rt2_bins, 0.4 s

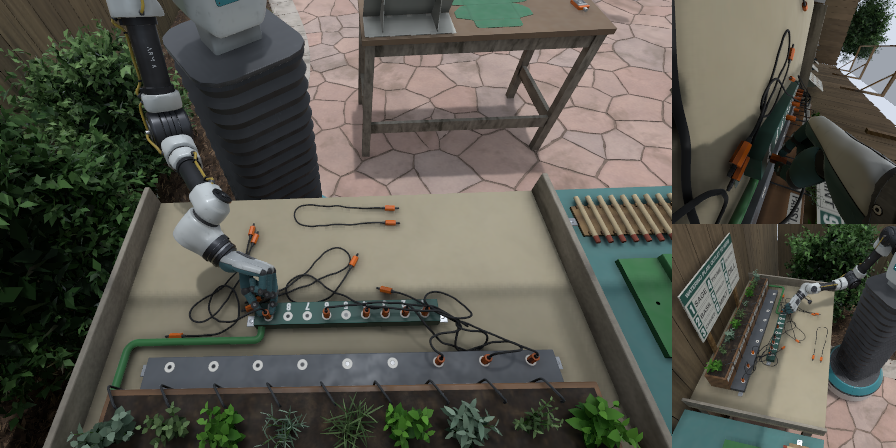R 602 -296 53, 80 -32 -51, 40 92 4, 0, tips 14 37 124, 15 59 126, 7 45 63, -10 43 56, -22 42 51. Base. Camera 922 -300 758, -48 30 -83, 58 82 -4

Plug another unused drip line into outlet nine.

0 128 127 127 128 128 128 253 128 128 128 128 128 128 128 128 128 128 128 128 128 128 128 128 128 128
